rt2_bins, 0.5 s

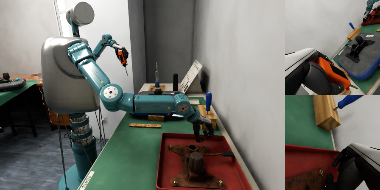R 512 -640 51, 6 -30 -95, 99 12 2, 12, tips 17 28 106, 17 66 108, 6 44 74. L 415 252 347, 15 -15 -98, -69 69 -21, 36, tips 16 -22 124, 21 -73 126, 4 -74 125. Base. Camera 28 -1122 492, 35 88 -32, 92 -39 -5

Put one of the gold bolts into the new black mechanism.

0 128 127 106 127 127 119 224 128 128 128 128 128 128 128 128 128 128 128 128 128 128 128 199 128 128 128 128 128 128 128 128 128 128 128 128
